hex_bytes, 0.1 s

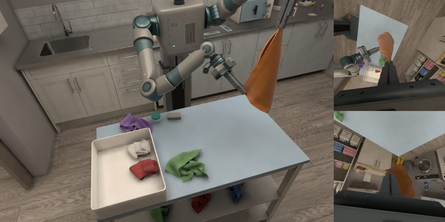R 313 607 802, 60 56 -57, 68 0 73, 4. L 388 301 777, -19 97 -18, 68 0 -74, 3. Base. Camera 1761, -5 66 75, 100 7 0

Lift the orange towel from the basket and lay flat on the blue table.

800800800800800800F36800800800800800800FAB800800800
